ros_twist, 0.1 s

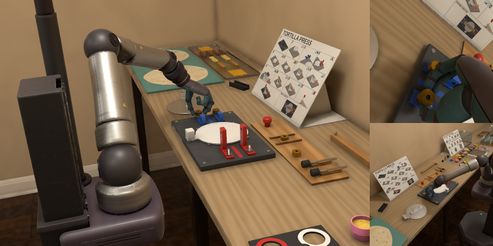R 408 485 52, -1 0 -100, 100 -3 -1, 29, tips 13 24 124, 24 69 125, 6 67 124, -10 40 60, -22 40 54. Base. Camera -15 -1067 682, 21 90 -39, 96 -26 -7

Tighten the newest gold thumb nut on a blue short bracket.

twist: {linear: {x: -0.002, y: -0.002, z: -0.004}, angular: {x: 0.00, y: -0.01, z: 1.60}}
gripper: {position: 0.029}
thumb: {thumb_x: 0.000, thumb_y: 0.000, thumb_z: 0.000}
index: {index_x: 0.000, index_y: 0.000, index_z: 0.000}
middle: {middle_x: 0.000, middle_y: 0.000, middle_z: 0.000}
ring: {ring_x: 0.000, ring_y: 0.000, ring_z: 0.010}
little: {little_x: -0.005, little_y: 0.000, little_z: 0.018}
cmd_vel: {linear: {x: 0.000, y: 0.000}, angular: {z: 0.00}}
